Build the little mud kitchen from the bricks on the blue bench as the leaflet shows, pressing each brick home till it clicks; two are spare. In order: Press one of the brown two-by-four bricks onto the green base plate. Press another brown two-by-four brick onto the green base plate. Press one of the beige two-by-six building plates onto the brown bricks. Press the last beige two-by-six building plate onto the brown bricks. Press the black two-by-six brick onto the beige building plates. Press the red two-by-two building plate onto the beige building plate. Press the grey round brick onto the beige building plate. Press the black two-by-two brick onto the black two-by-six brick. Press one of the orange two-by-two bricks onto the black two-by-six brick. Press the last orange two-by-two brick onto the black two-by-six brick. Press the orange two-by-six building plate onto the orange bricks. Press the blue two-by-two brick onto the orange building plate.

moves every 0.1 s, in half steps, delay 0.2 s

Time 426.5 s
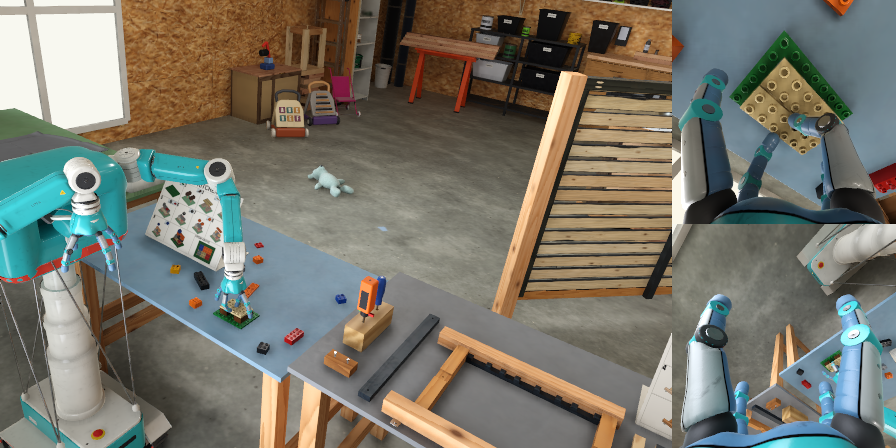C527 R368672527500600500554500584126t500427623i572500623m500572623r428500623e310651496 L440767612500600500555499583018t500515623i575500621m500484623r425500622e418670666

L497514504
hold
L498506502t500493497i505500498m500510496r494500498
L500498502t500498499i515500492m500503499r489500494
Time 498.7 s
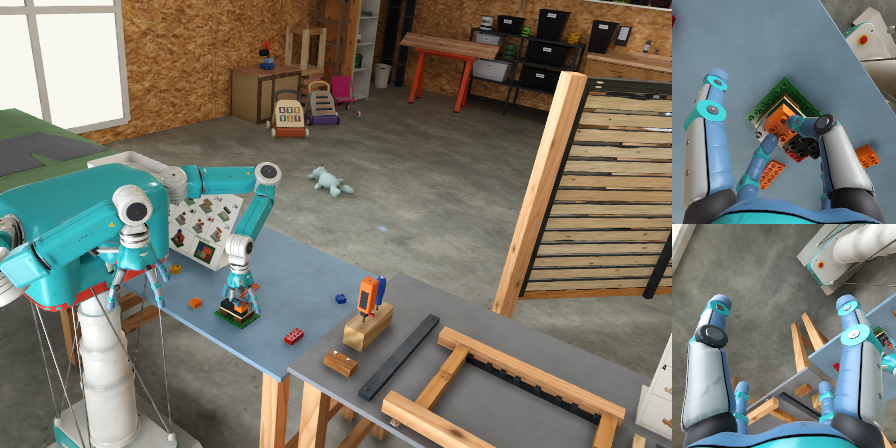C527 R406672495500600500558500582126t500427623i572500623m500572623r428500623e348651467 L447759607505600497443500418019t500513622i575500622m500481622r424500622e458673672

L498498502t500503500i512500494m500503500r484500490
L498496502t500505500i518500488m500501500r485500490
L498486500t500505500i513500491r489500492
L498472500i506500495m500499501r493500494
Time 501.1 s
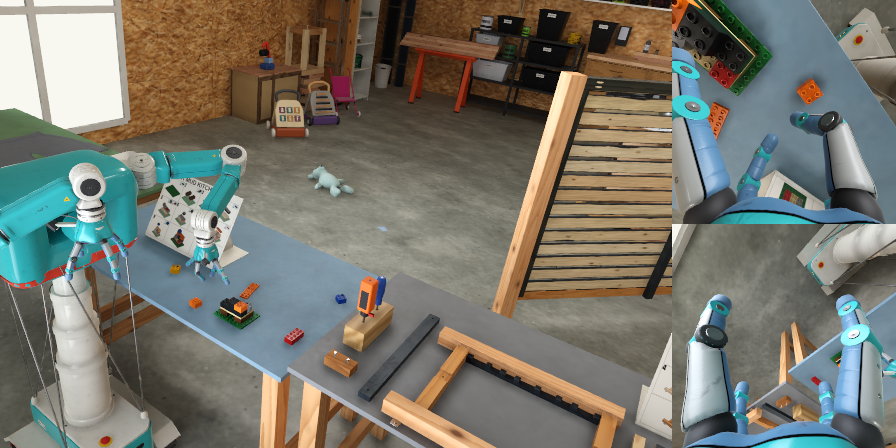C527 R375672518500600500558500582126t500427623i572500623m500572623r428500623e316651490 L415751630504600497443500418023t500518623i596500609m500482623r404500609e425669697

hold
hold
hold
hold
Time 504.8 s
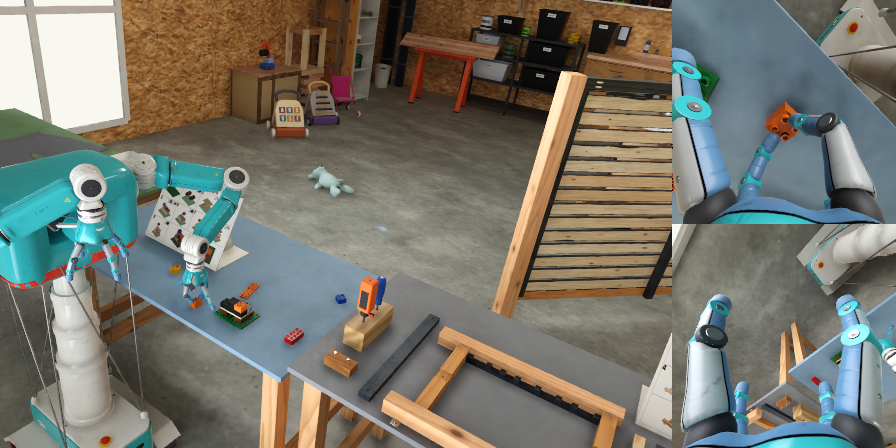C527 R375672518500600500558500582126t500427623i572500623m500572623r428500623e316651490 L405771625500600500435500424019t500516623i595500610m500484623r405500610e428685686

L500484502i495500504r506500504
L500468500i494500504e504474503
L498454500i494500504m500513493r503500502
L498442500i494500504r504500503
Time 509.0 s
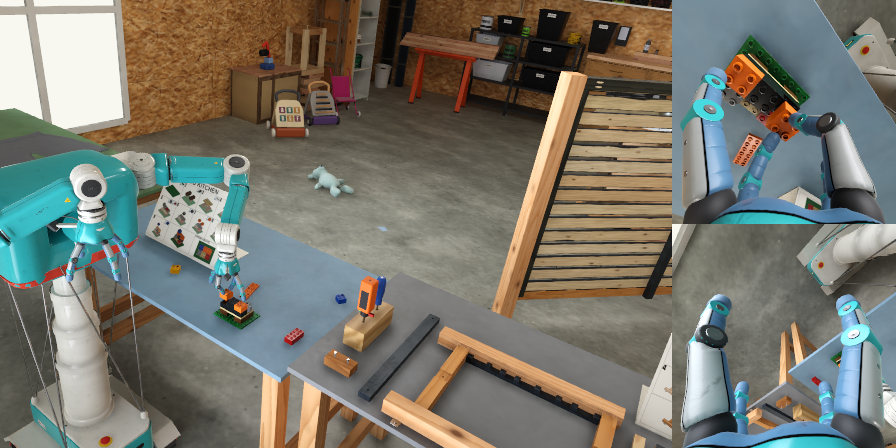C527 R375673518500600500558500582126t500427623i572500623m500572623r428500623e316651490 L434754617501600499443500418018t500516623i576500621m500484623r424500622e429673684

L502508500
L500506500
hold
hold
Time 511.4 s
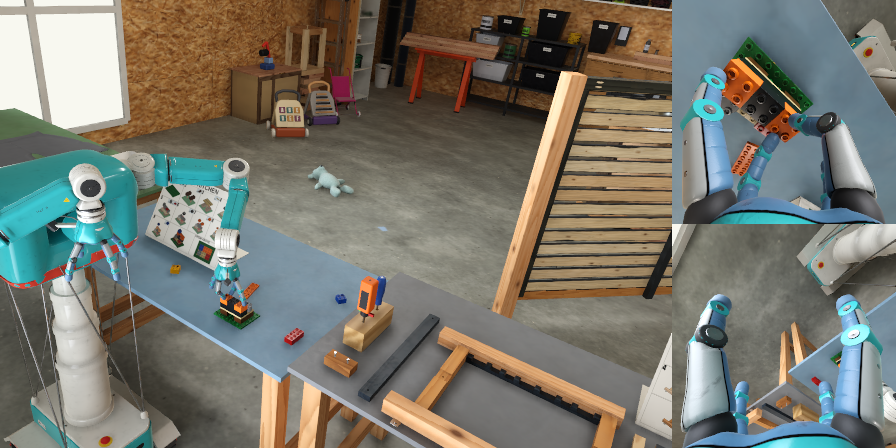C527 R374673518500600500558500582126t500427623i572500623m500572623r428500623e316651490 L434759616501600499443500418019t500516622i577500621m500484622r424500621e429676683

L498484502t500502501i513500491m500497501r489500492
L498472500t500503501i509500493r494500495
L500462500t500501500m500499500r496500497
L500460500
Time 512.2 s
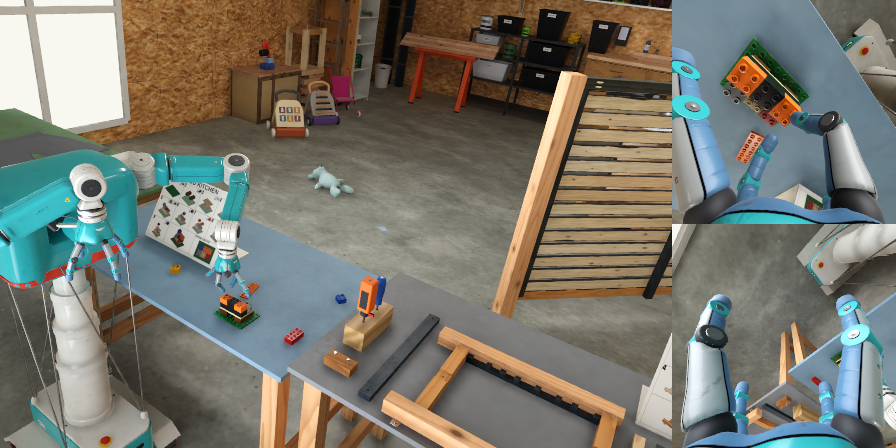C527 R375672518500600500558500582126t500427623i572500623m500572623r428500623e316651490 L434751617501600499443500418023t500518623i596500609m500482623r407500611e429672685

L500498502500502500500
L504498515500514500500
L510498530500528500500
L511498536500536500500
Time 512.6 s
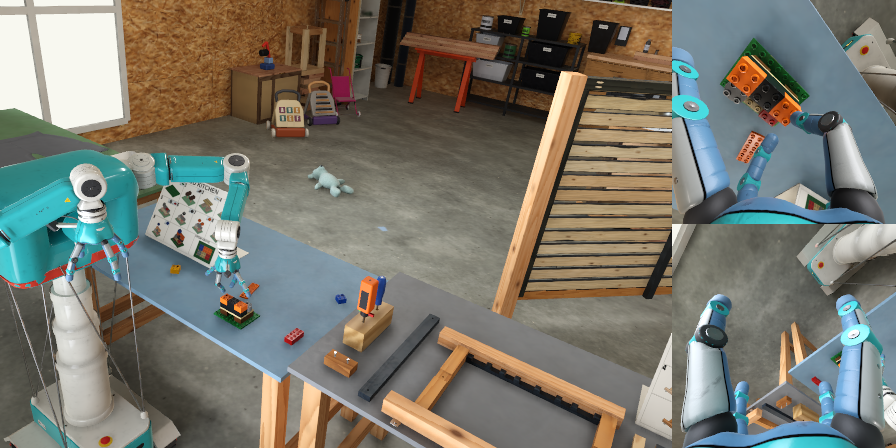C527 R375672518500600500558500582126t500427623i572500623m500572623r428500623e316651490 L434751617501600499441500419023t500518623i596500608m500482623r404500609e429672685

L513498538500538500500
L513500538500538500500
L513500538500538500500
L513498536500536500500e489486523
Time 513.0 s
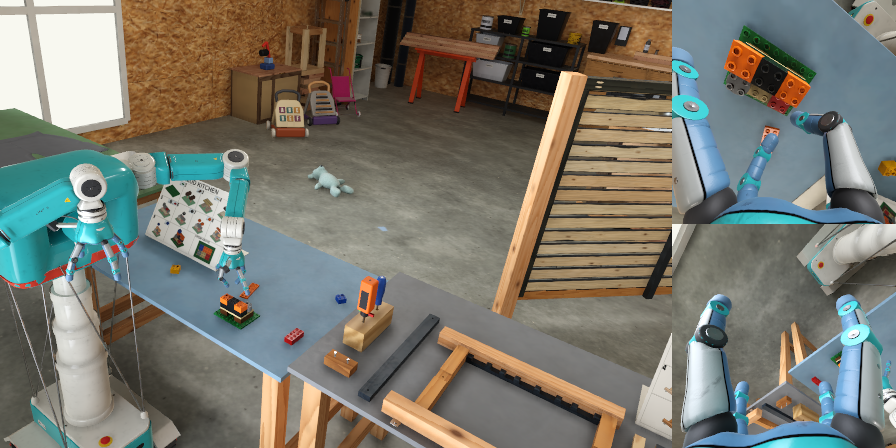C527 R375672518500600500558500582126t500427623i572500623m500572623r428500623e316651490 L437751625501600499422500437023t500518623i596500608m500482623r404500608e427670691

L513498536500536500500
L513496536500538500500
L513498538500538500500
L513498536500538500500
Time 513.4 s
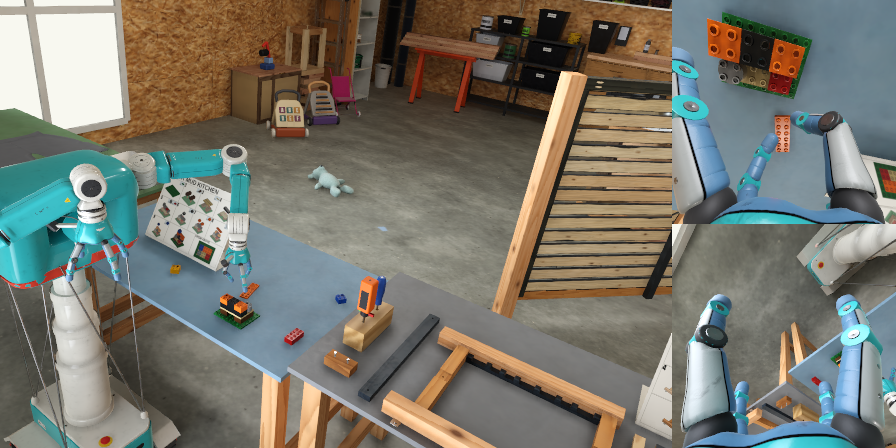C527 R375673518500600500558500582126t500427623i572500623m500572623r428500623e316651490 L440751633500600499408500461023t500518623i596500608m500482623r404500608e425668696

L513500536500538500500
L513498536500536498500
L513498536500536498500
L513500536500538500500
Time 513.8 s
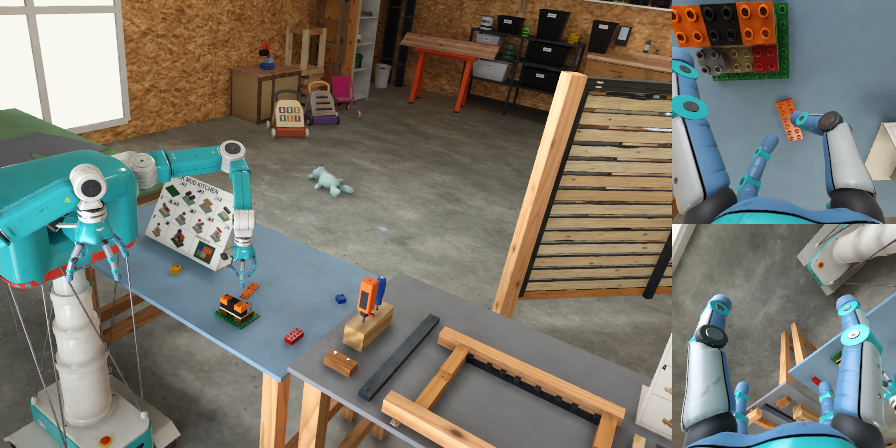C527 R375672518500600500558500582126t500427623i572500623m500572623r428500623e316651490 L443752641500600500401500489023t500518623i596500608m500482623r404500608e422666702

L513504536500538500500
L512510534500536500500
L510516530500534500500
L509524523500526500500
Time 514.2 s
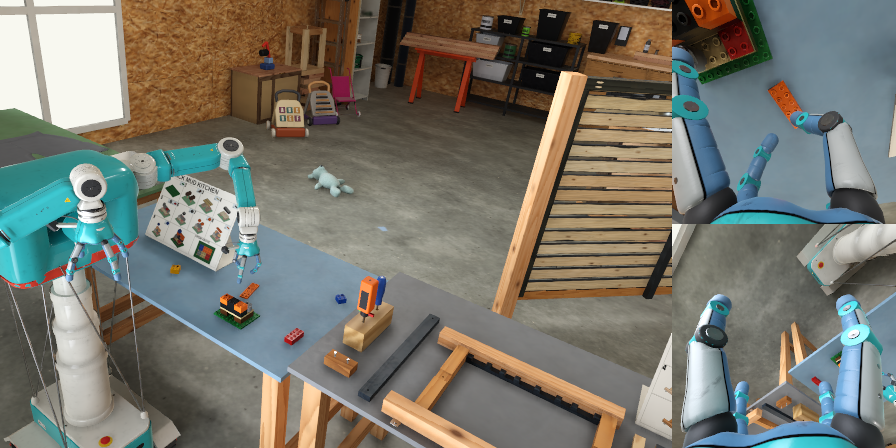C527 R375672518500600500558500582126t500427623i572500623m500572623r428500623e316651490 L446753648500600500401500517023t500518623i596500608m500482623r404500608e420665706

L506530517500516500500
L503532508500508500500
L499532504
L498518500
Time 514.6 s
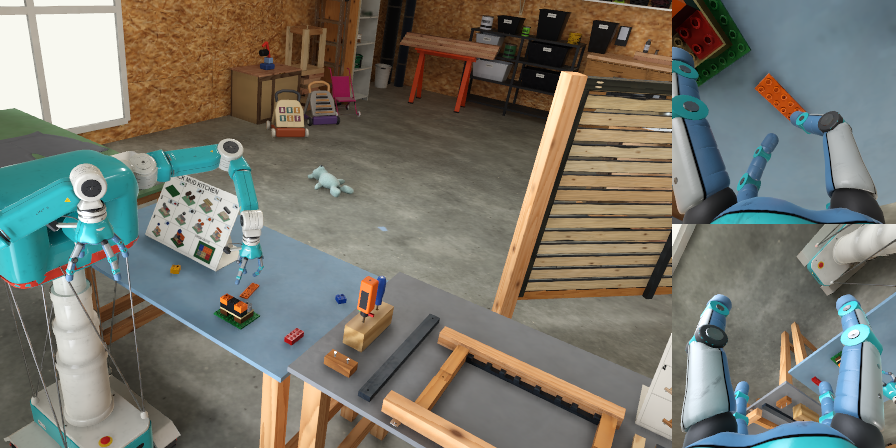C527 R375672518500600500558500582126t500427623i572500623m500572623r428500623e316651490 L448759653500600500406500533023t500518623i596500608m500482623r404500608e419667708

hold
L500498502
hold
L500500500
L500516498500502498500
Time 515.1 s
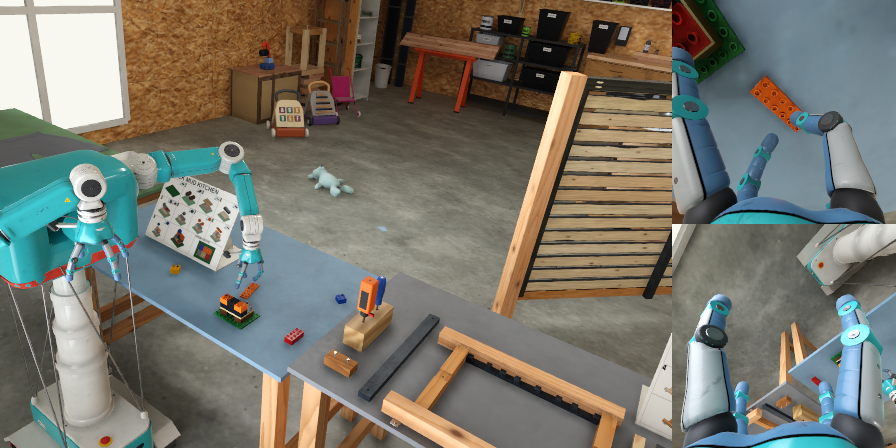C527 R375672518500600500558500582126t500427623i572500623m500572623r428500623e316651490 L448762653500600500406500534023t500518623i596500608m500482623r404500608e420669707

L500534498e512512483
L500544498500502500500e511520481
L503542496500502500500
L500536500
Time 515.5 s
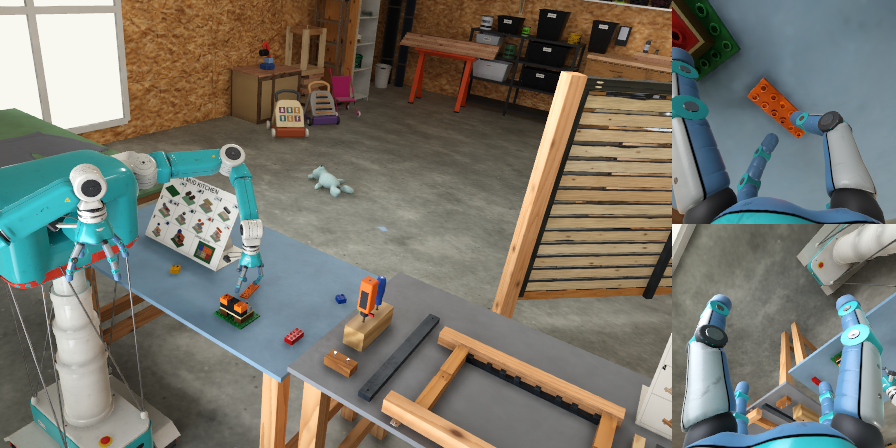C527 R375673518500600500558500582126t500427623i572500623m500572623r428500623e316651490 L449768652500600500406500535023t500518623i596500608m500482623r404500608e421671705

L500522502
L498510502
hold
Lt500497500m500504500
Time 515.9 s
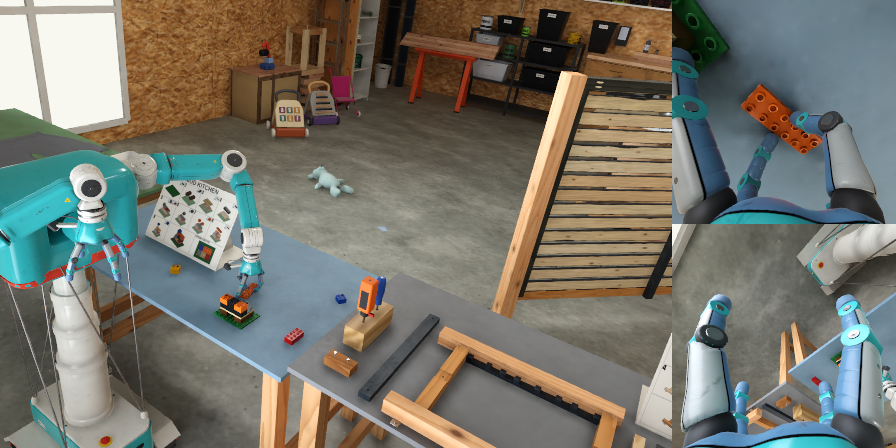C527 R375672518500600500558500582126t500427623i572500623m500572623r428500623e316651490 L449775652500600500407500536022t500518623i596500608m500482623r404500608e422676702

Lt500496500
Lm500505500
Lm500499500
Lt500497498i499500501m500505497r501500501
Lt500494497i497500503m500510495r503500503
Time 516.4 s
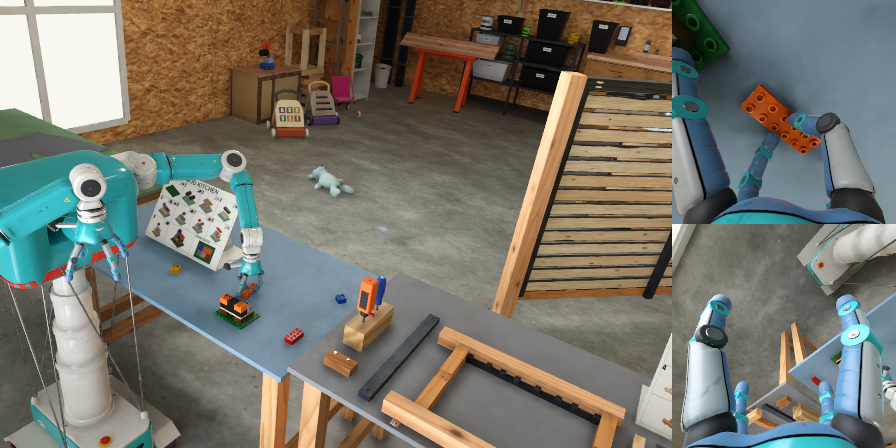C527 R375672518500600500558500582126t500427623i572500623m500572623r428500623e316651490 L449774652500600500407500536019t500516623i596500608m500484623r404500608e422676702

Lt500491495i495500504m500514493r505500504
L500494500t500491496i495500504r505500504
L500484502i495500504r505500504
L500468502i495500504r505500504
L498454500i495500504r505500504
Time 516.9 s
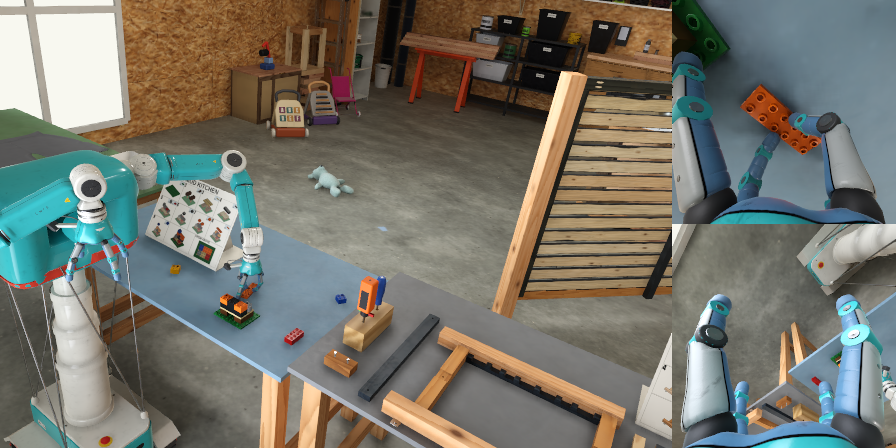C527 R375673518500600500558500582126t500427623i572500623m500572623r428500623e316651490 L449774652500600500407500536018t500516623i592500612m500484623r409500612e422676702

L496440499i494500504r506500504
L498432502i494500504r506500504
L498432502i494500503r506500503
L500436500i494500503r505500503
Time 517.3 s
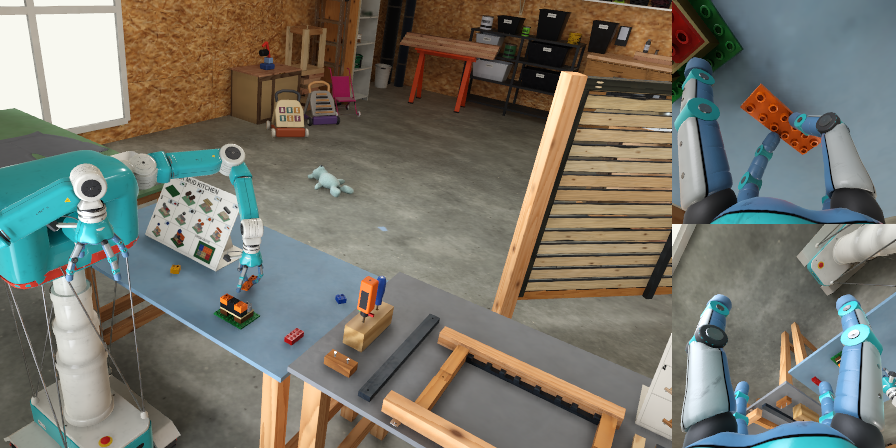C527 R375672518500600500558500582126t500427623i572500623m500572623r428500623e316651490 L449764652500600500407500536018t500516623i586500617m500484623r414500617e421671705

L500448500i495500503r504500502
L498462500i494500503r505500502
L498478500
hold
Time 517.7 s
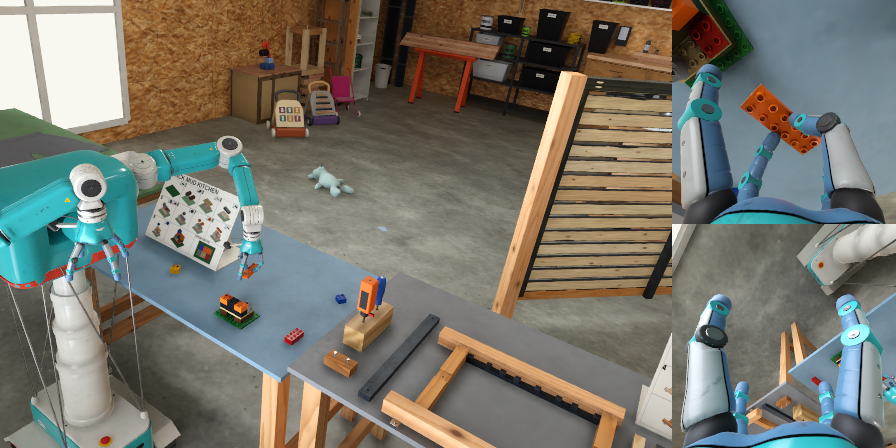C527 R375672518500600500558500582126t500427623i572500623m500572623r428500623e316651490 L449752652500600500406500535018t500516623i580500620m500485623r420500620e418664708

Lr502500501
hold
L498498500500498500500
L496498487500486500500
L492496471500472500500
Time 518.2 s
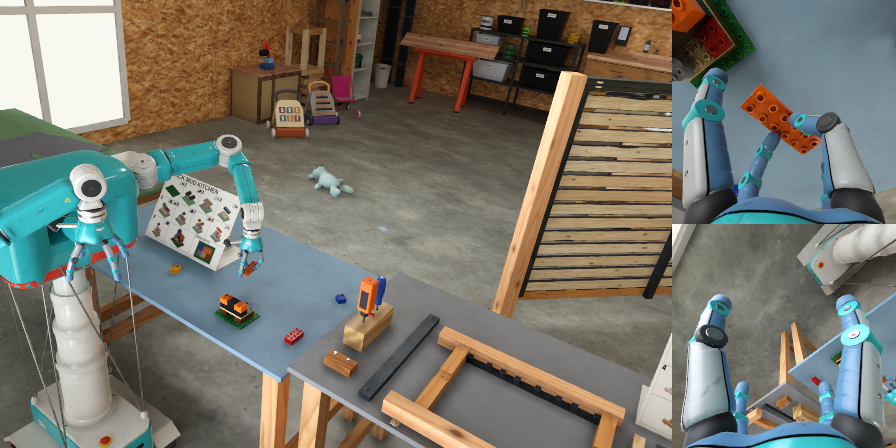C527 R375672518500600500558500582126t500427623i572500623m500572623r428500623e316651490 L449750652500600500406500535018t500516623i576500622m500485623r424500622e418663709

L491496462500464500500
L491498462500462500500
L491498462500462500500
L491496462498462500500e513502476
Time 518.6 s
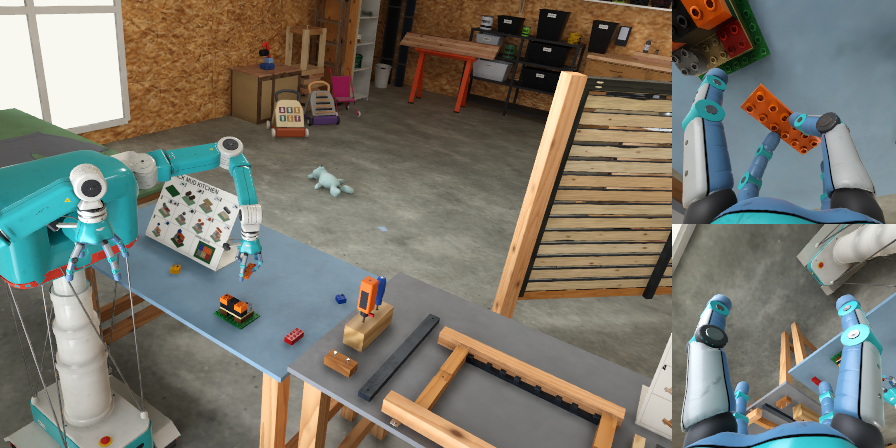C527 R375672518500600500558500582126t500427623i572500623m500572623r428500623e316651490 L448750647500600500402500519018t500516623i576500622m500485623r425500622e420665706

L491496462498462500500
L489498462500462502500
L491498462500462502500
L491496462500462500500
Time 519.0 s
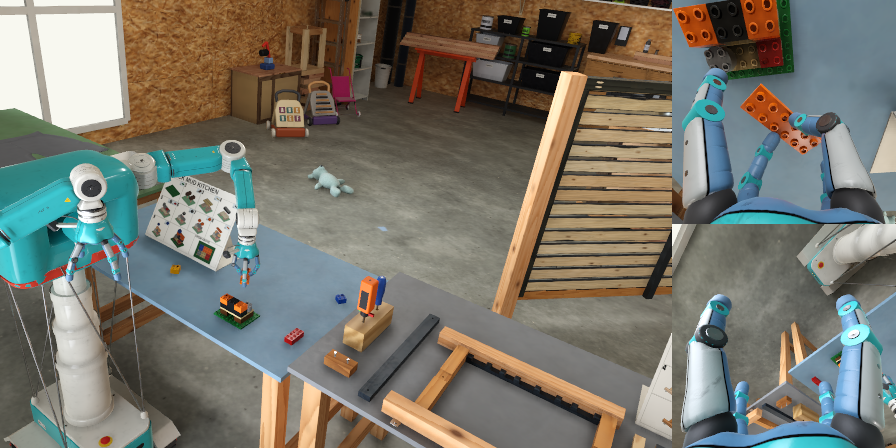C527 R375672518500600500558500582126t500427623i572500623m500572623r428500623e316651490 L446750638500600499401500490018t500516623i576500622m500485623r425500622e423666701

L491496462500462500500
L491498462500464500500
L491498462500464500500
L491496460498462500500
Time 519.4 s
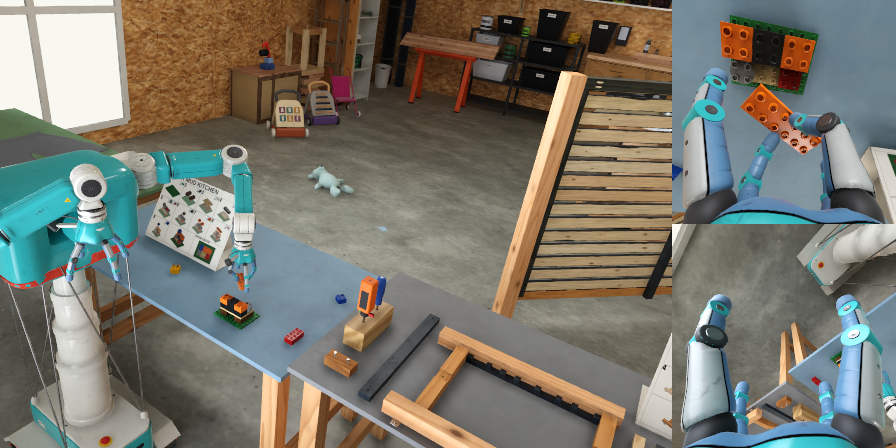C527 R375672518500600500558500582126t500427623i572500623m500572623r428500623e316651490 L444750630500600499408499462018t500516623i576500622m500485623r425500622e426668694

L489496460498462500500
L489498462500462500500
L491500464500462500500
L492504467500464500500
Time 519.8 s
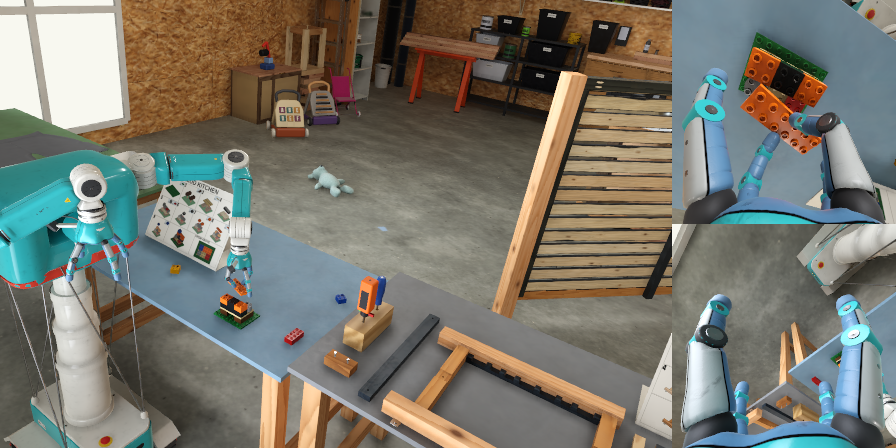C527 R375673518500600500558500582126t500427623i572500623m500572623r428500623e316651490 L443750622500600499420499440018t500516623i576500622m500485623r425500622e428670688

L492512471500474500500e506508469
L495518479500484500500
L495512489
hold
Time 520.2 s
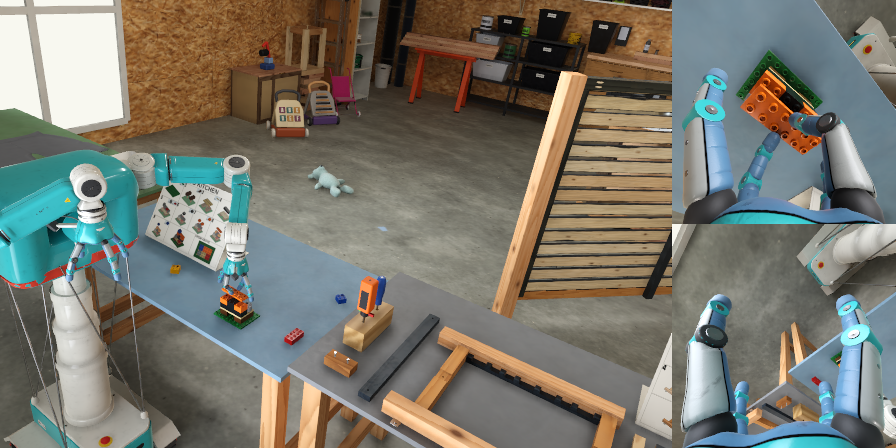C527 R375672518500600500558500582126t500427623i572500623m500572623r428500623e316651490 L441752614500600499440499420018t500516623i575500622m500485623r425500622e430672681

L498496502498500500500
hold
hold
L500502500502500500500
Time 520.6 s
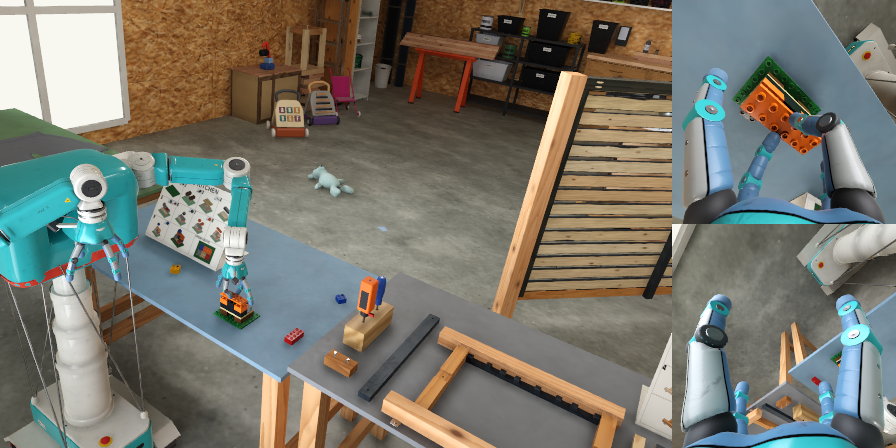C527 R375673518500600500558500582126t500427623i572500623m500572623r428500623e316651490 L441754612500600498443499418018t500516623i575500622m500485623r425500622e430673680

L500508500504498501500
L500510500
L500508502
hold
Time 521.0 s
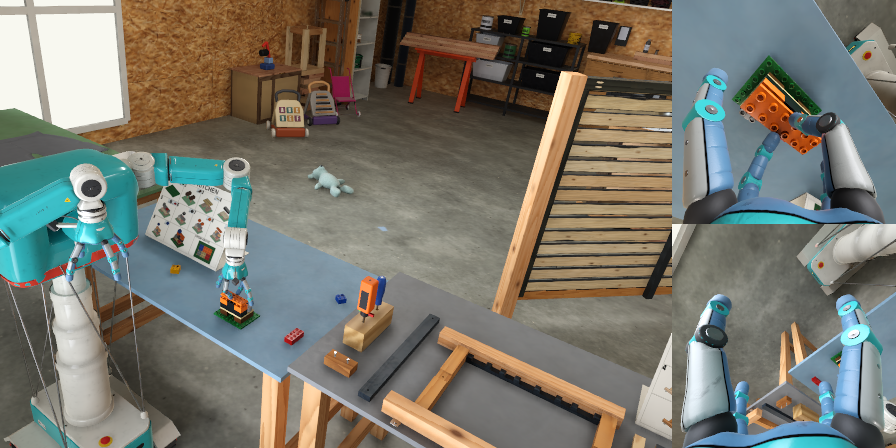C527 R375672518500600500558500582126t500427623i572500623m500572623r428500623e316651490 L441755612500600500443500418018t500516623i575500622m500485623r425500622e430674679

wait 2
L498496502
L498492502
hold
L498494500500502500500
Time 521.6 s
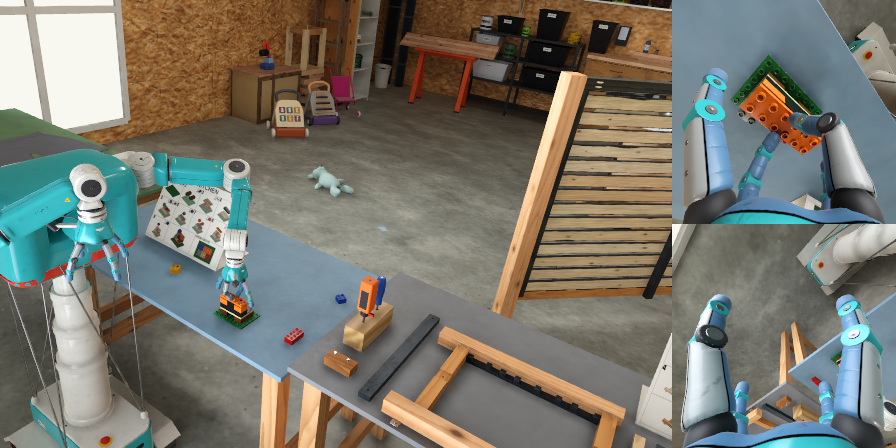C527 R375673518500600500558500582126t500427623i572500623m500572623r428500623e316651490 L441756612500600500443500418018t500516623i575500622m500485623r425500622e430674679

L498500500
L498504500
L498504502
hold
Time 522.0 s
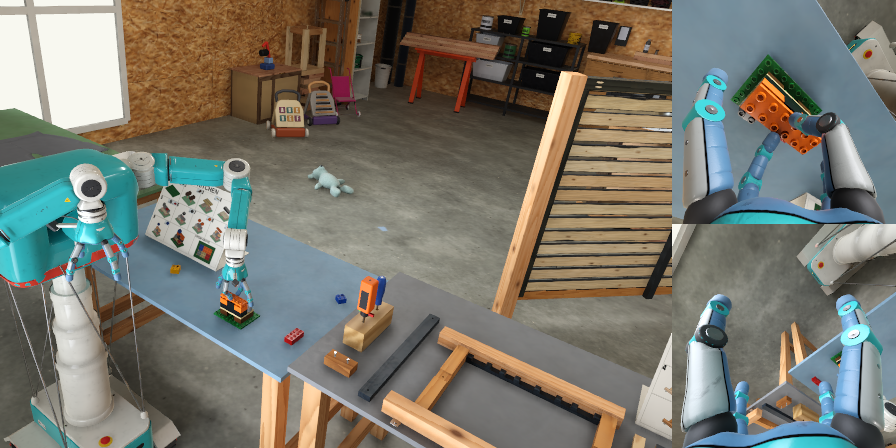C527 R375672518500600500558500582126t500427623i572500623m500572623r428500623e316651490 L441755612500600500443500418018t500516623i575500622m500485623r425500622e430674678

hold
L497510504
L497520504
L497528506500500500500
L497536506
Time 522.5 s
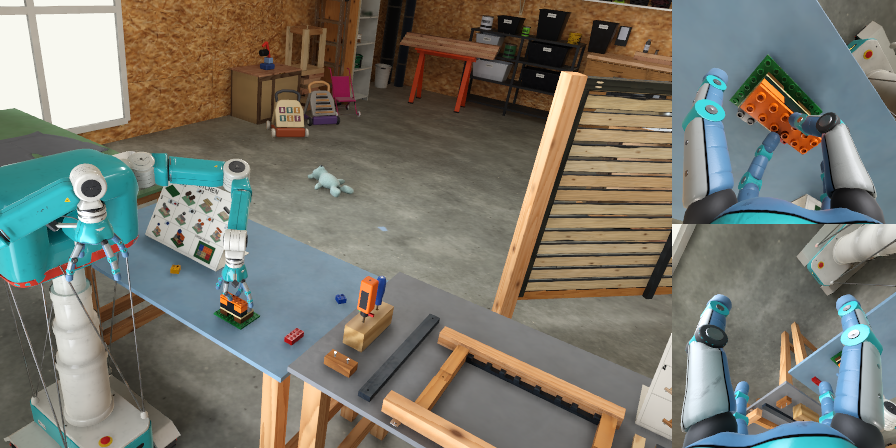C527 R375672518500600500558500582126t500427623i572500623m500572623r428500623e316651490 L441756612500600500443500418018t500516623i575500622m500484623r425500622e430675678

L497542508
L497544508
hold
hold
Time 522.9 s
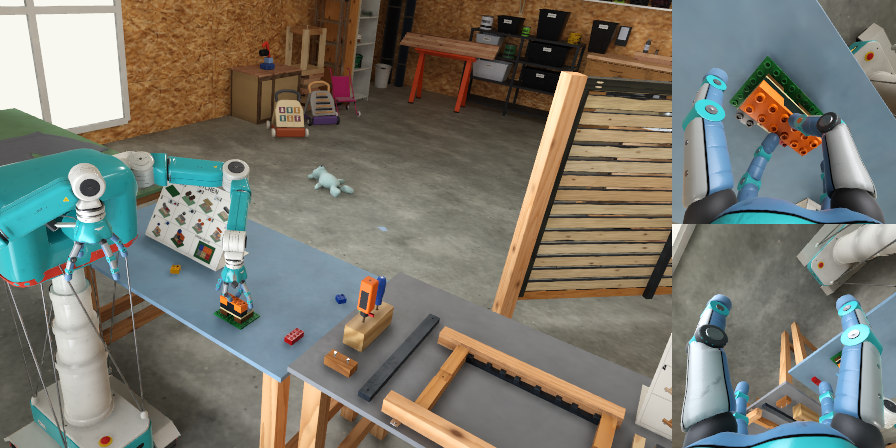C527 R374672518501600500558500582126t500427623i572500623m500572623r428500623e316651489 L441757612501600499443499418019t500515622i575500622m500483622r425500622e430676679

hold
L497530506
L497518504
L498508502t500493497m500514495
L498502502m500513496
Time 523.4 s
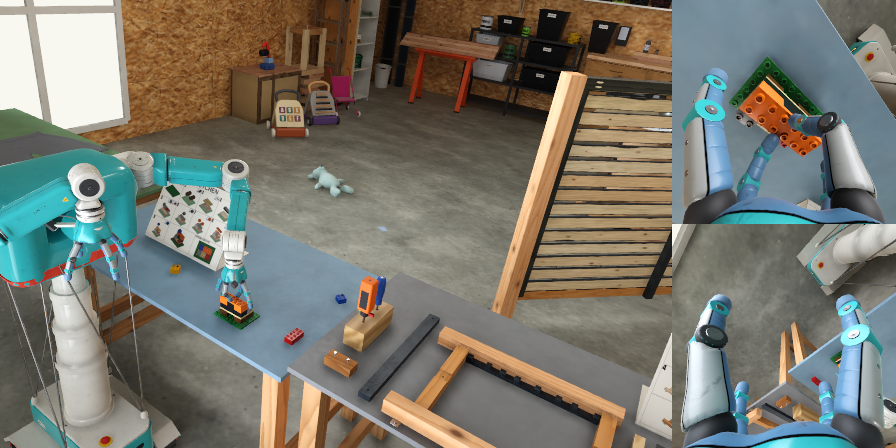C527 R374672518501600500558500582126t500427623i572500623m500572623r428500623e316651489 L440757612501600499443499418019t500515622i575500622m500483622r425500622e430676679

L498498500t500495498m500510497
L498496500t500496499i503500499m500507498r497500499
L498486500t500497499i506500497m500505498r494500497
L498472500t500498499i508500496m500504498r492500496
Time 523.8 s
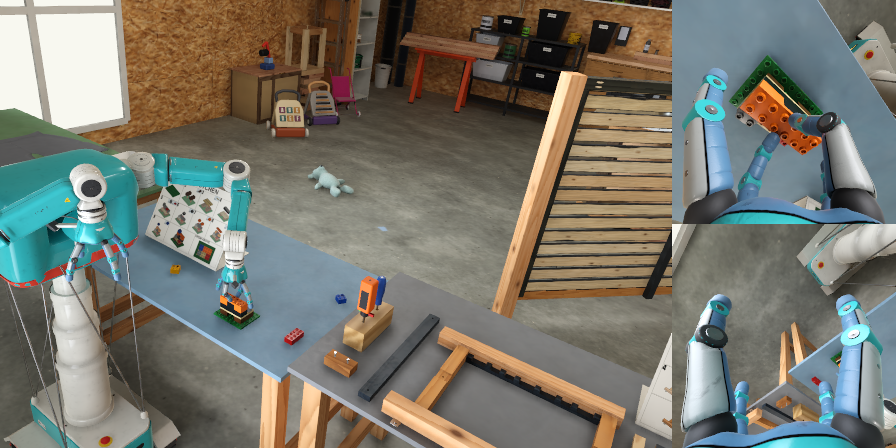C527 R375673518500600500558500582126t500427623i572500623m500572623r428500623e316651490 L441757612500600500443500418018t500516622i575500622m500484623r425500622e430675678

L500460502t500500499i509500495m500500499r491500495
L498460502t500504501i512500492m500494502r488500493
L498474502i511500492r489500492
Li510500493r490500493
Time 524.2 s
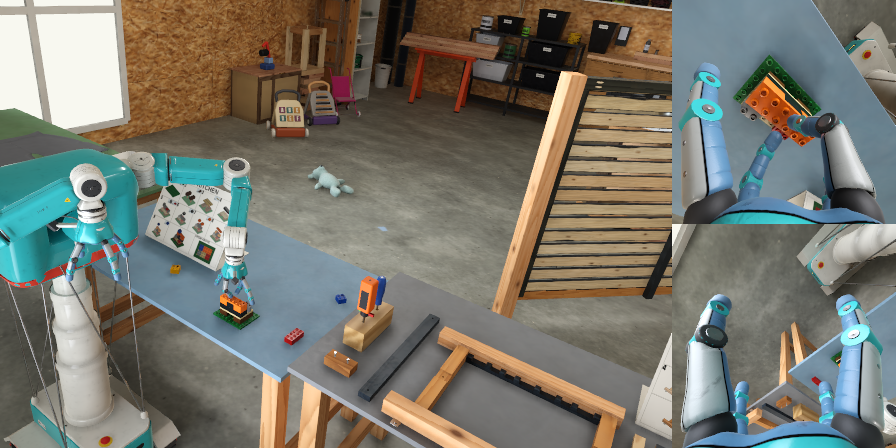C527 R375672518500600500558500582126t500427623i572500623m500572623r428500623e316651490 L441752612500600500443500418013t500514622i583500618m500488621r417500618e430673679

Li507500495r493500494
L498498500
Lr498500498
hold
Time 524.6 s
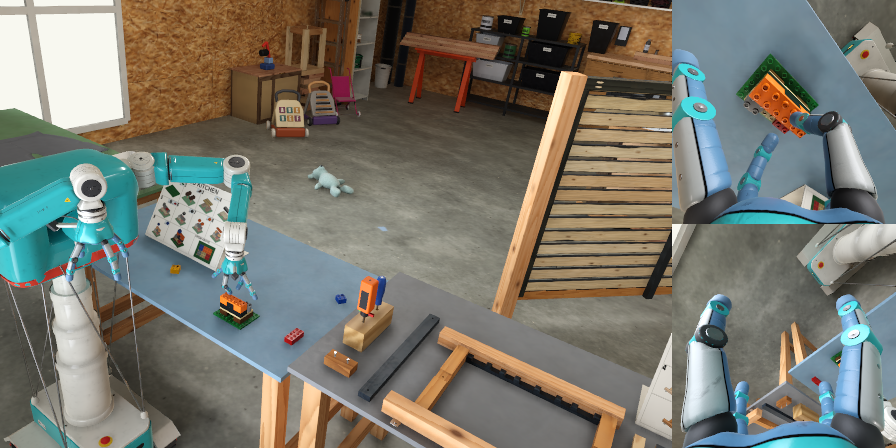C527 R375672518500600500558500582126t500427623i572500623m500572623r428500623e316651490 L441749612500600500443500418022t500518623i595500610m500482623r406500610e430671680

hold
L498498500
hold
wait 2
B502500500
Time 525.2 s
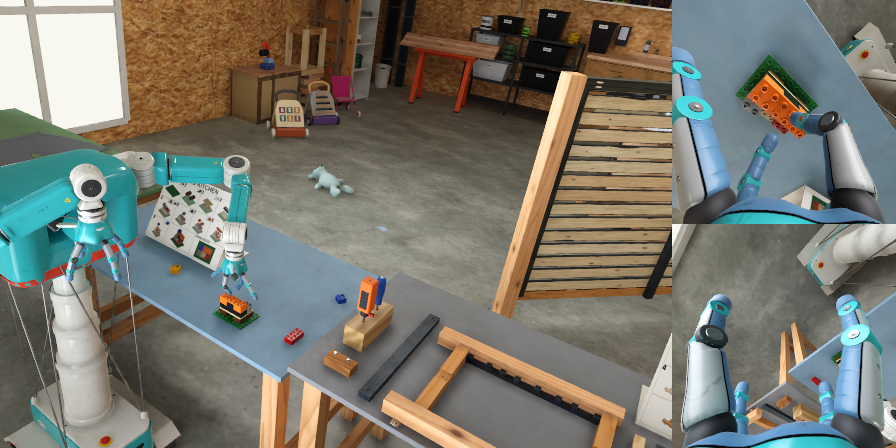C527 R375672518500600500558500582126t500427623i572500623m500572623r428500623e316651490 L440749612500600500443500418022t500518623i596500609m500482623r404500608e430671680

B511500501
B523500502
L504500497 B534500504
B544500506
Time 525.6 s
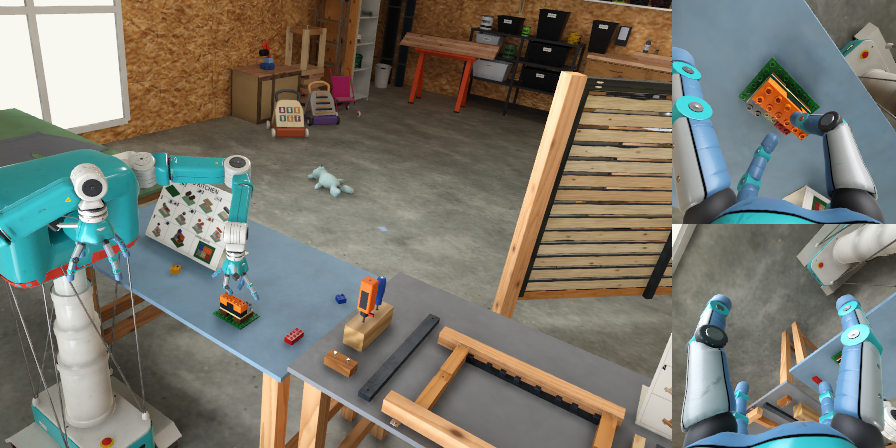C527 R377672517501600500558500582126t500427623i572500623m500572623r428500623e317651488 L443749610500600500443500418022t500518623i596500609m500482623r404500608e432671678

B553501508
B559501508
B563501506
B565502505
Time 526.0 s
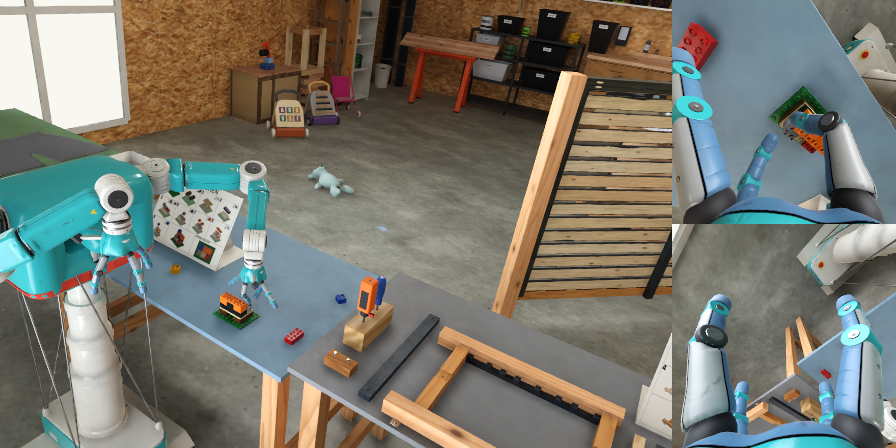C527 R396672505500600500556500583126t500427623i572500623m500572623r428500623e334651478 L460749601500600500444500417022t500518623i596500609m500482623r404500608e446671669

B564502505
B559502501
B553502499
B545502499
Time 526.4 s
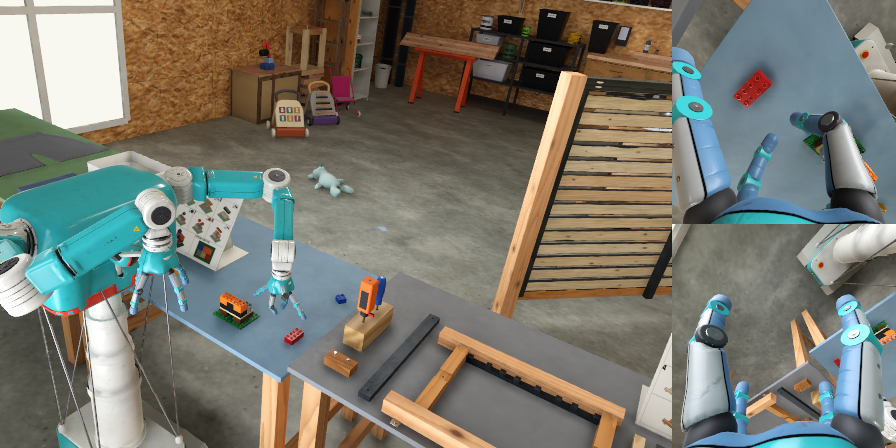C527 R422673492500600500554500584126t500427623i572500623m500572623r428500623e360651463 L483749589500600500447500415022t500518623i596500609m500482623r404500608e466671658

B534502497
B523502494
B511502492
hold
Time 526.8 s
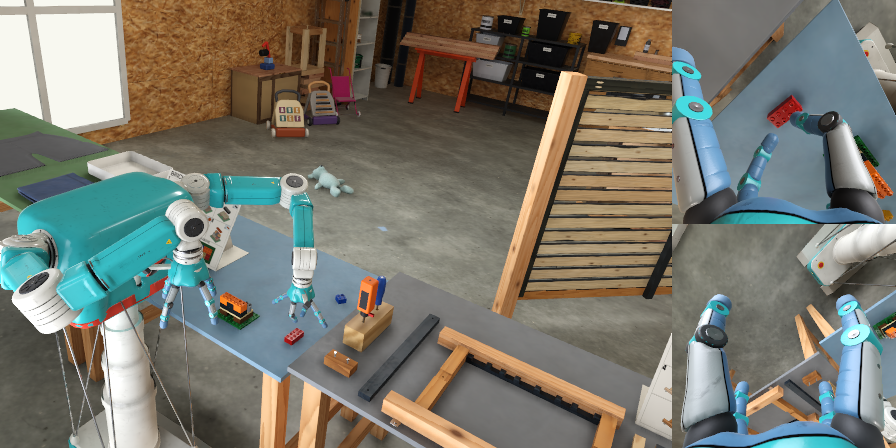C527 R438673483500600500552500585126t500427623i572500623m500572623r428500623e379651452 L497750581500600500448500415022t500518623i596500609m500482623r404500608e481671649

hold
hold
hold
hold
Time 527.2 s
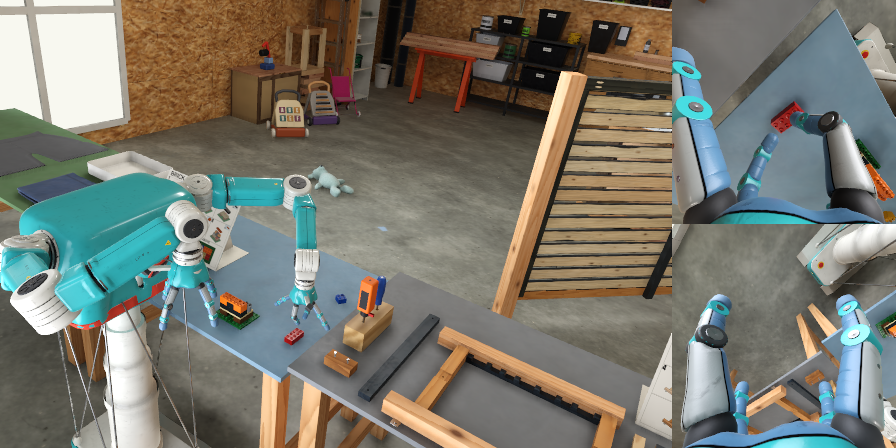C527 R437672482500600500554500584126t500427623i572500623m500572623r428500623e380651451 L498749579500600500447500415022t500518623i596500609m500482623r404500608e485671646

hold
hold
hold
hold
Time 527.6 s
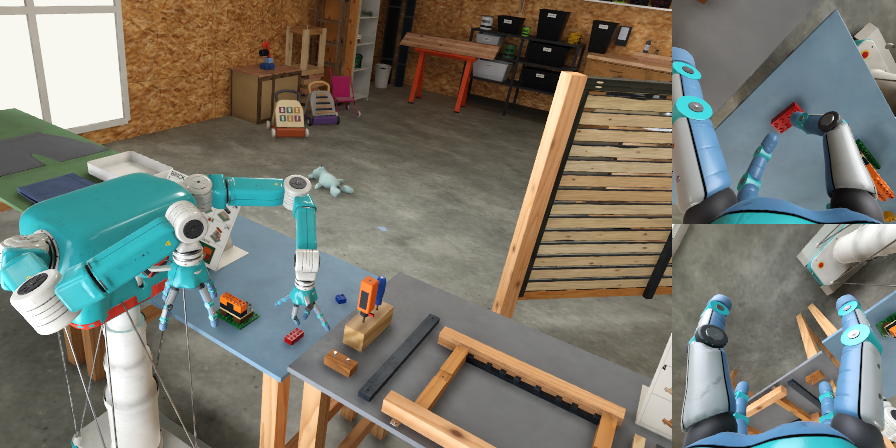C527 R437672482500600500554500584126t500427623i572500623m500572623r428500623e380651451 L498749579500600500447500415022t500518623i596500609m500482623r404500608e485671646

L506496517500494500500 B500500500
L515492536500486500500
L525490556500480500500
L533490569500474500500
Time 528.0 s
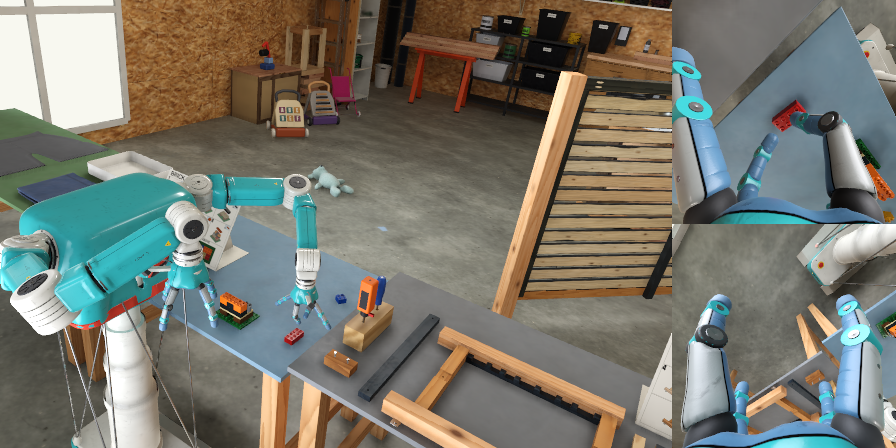C527 R437673482500600500554500584126t500427623i572500623m500572623r428500623e380651451 L500749581500600500449500414022t500518623i596500609m500482623r404500608e485671647

L540490580500468500500
L543490586500466500500
L543492590500466500500
L544496591500464500500
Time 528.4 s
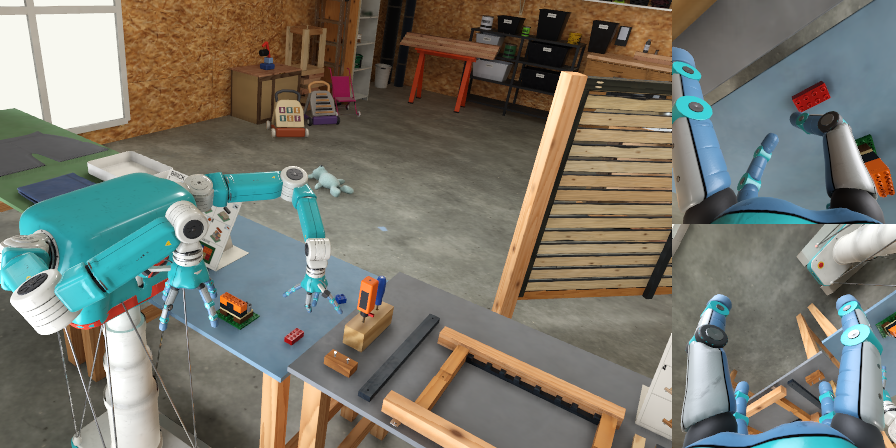C527 R437672482500600500554500584126t500427623i572500623m500572623r428500623e380651451 L507747597500600500468500405022t500518623i596500609m500482623r404500608e481669658

L544500591500464500500
L544502591500466500500
L544506591500466500500
L545508589500466500500
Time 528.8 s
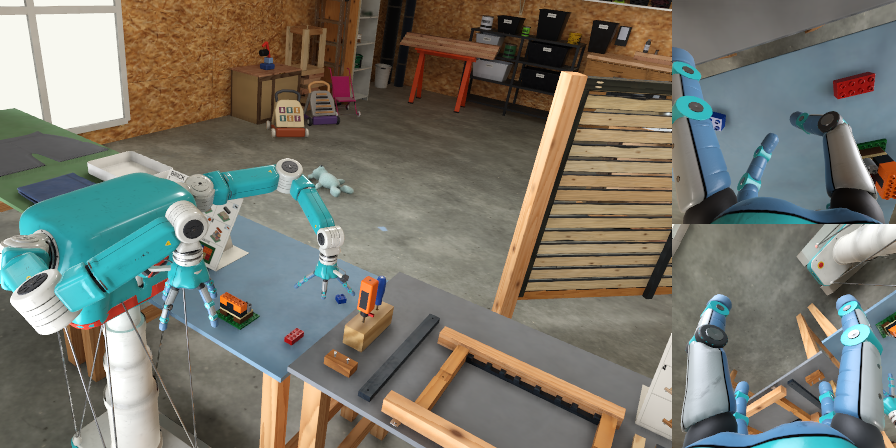C527 R437672482500600500554500584126t500427623i572500623m500572623r428500623e380651451 L516747614500600500491500400022t500518623i596500609m500482623r404500608e476666668

L543512588500464500500e490498515
L540516582500466498500
L535516571500472498500
L530516561500476500500
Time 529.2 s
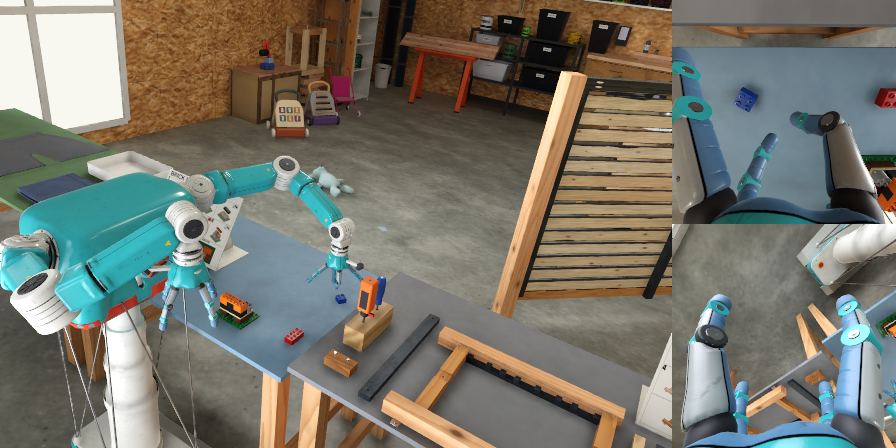C527 R437672482500600500554500584126t500427623i572500623m500572623r428500623e380651451 L526750636499600500521500402022t500518623i596500609m500482623r404500608e473666673

L522518545500482500500
L516522532502486500500
L510526519
L504526513
